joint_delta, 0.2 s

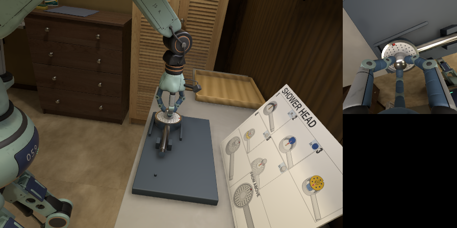R joints -16 33 97 -3 42 170, 495 142 87, 2 0 -100, -88 -47 -2, 23, tips 0 -19 146, 17 10 146, -17 9 146. Torso joints 281. Base. Camera 379 -595 521, 14 84 -52, 99 -10 12

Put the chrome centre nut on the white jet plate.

R500500496499509491486t500503499i496498499m504497499 B500500500
